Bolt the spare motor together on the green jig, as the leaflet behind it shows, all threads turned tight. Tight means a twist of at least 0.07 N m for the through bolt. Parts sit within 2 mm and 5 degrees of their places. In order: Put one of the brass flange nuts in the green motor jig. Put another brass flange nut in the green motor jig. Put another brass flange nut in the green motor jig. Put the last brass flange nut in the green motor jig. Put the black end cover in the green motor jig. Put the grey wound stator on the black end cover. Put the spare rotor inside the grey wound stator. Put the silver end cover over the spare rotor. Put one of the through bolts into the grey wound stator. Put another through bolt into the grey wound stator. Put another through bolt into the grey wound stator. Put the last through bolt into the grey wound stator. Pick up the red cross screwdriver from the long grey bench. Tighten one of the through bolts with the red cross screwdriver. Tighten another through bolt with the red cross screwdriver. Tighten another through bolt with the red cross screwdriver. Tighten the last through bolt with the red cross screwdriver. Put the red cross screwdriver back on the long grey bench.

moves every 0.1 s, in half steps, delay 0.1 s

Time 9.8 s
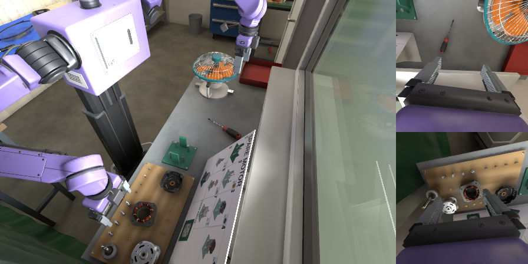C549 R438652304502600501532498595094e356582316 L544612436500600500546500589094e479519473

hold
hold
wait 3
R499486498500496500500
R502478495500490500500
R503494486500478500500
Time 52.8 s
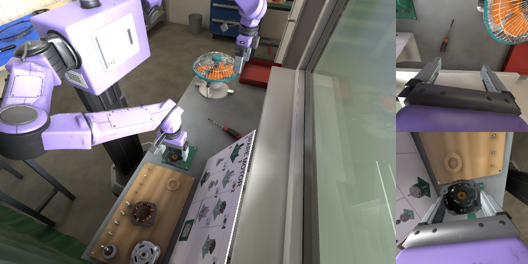C549 R477660357500600500406500533079e413576315 L544612436500600500546500589094e479518473

R510522582e559512531
R504544544
R501552515
R501548502
R499532498
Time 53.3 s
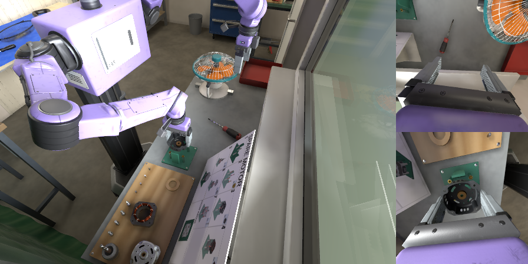C549 R480664376500600500406500533079e424578321 L544612436500600500546500589094e479519473

hold
hold
hold
hold
hold
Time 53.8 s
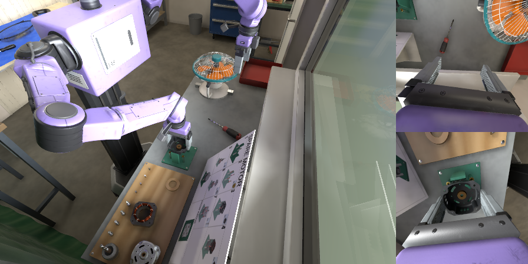C549 R480668376500600500406500533079e425580322 L544612436500600500546500589094e479519473

hold
hold
R501506502
R501516502
R500528500
R500534500
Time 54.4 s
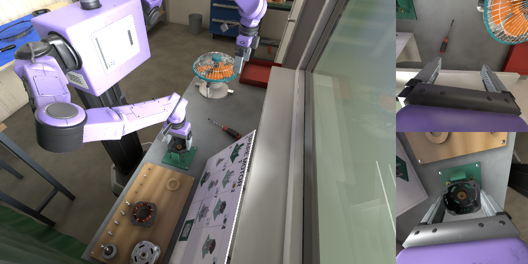C549 R480669376500600500406500533079e425581322 L544612436500600500546500589094e479519473

R500538500e504526505
R498538501
R500528500
R500520500
hold
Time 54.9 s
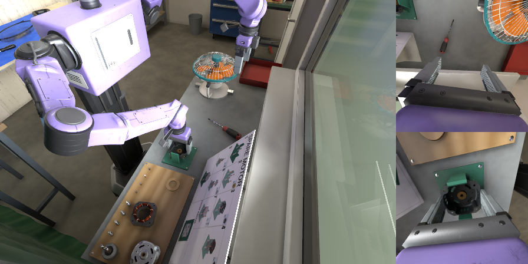C549 R480677376500600500406500533079e426585323 L544612436500600500546500589094e479519473

hold
hold
hold
hold
hold
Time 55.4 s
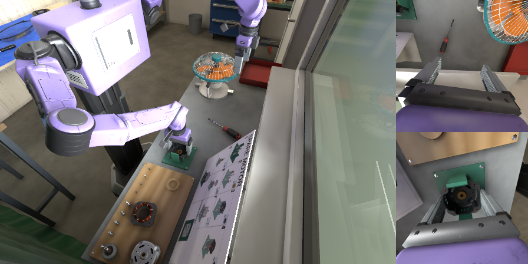C549 R480678376500600500406500533079e426586323 L544612436500600500546500589094e479519473

hold
hold
R500500500500500500514
hold
hold
hold
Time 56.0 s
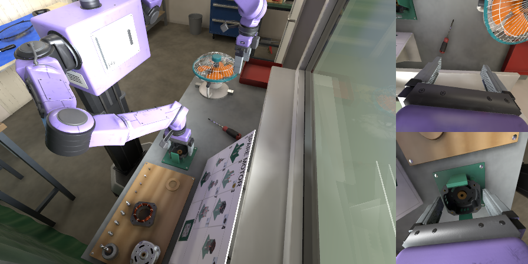C549 R480678376500600500406500533093e426586323 L544612436500600500546500589094e479519473

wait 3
R498484501
R497464499
R495438487e482468486
R488424468500498500500e462458474
R475434439500494500500e436464462
R462462410500490500500e415480457
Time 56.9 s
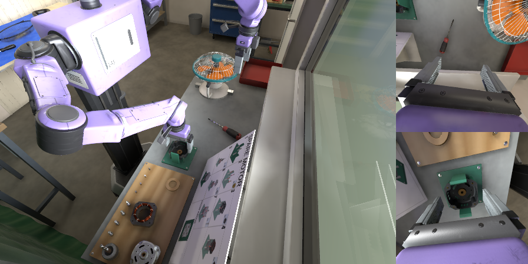C549 R479670374500600500406500533093e423581321 L544612436500600500546500589094e479519473

R453488392501488502500e403496458
R449502382501488502500e396502462
R450504380498488501500e397506471
R450506380498490501500
R449504382498490501500
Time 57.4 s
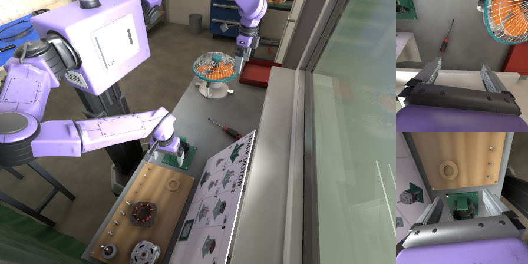C549 R470665351500600500403500525093e403579312 L544612436500600500546500589094e479518473

R449504382500490500500
R448504381500488500500
R450506380500488500500
R452510384498488501500
R454518389498490501500
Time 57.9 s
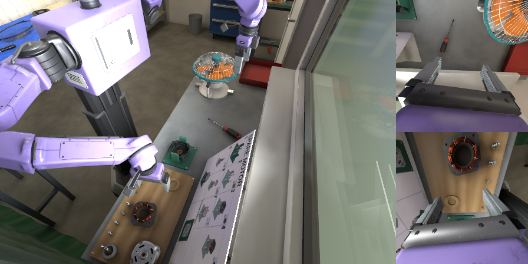C549 R459666325500600501401500517093e383579310 L544612436500600500546500589094e479519473

R464528415498492501500
R478536448
R490532478
hold
hold
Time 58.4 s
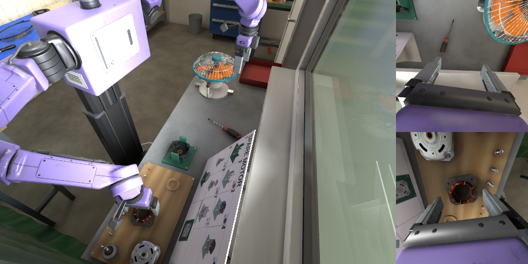C549 R452672309500600500401500512093e377580310 L544612436500600500546500589094e479519473

hold
hold
hold
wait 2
R500512500e503510501
R500526500
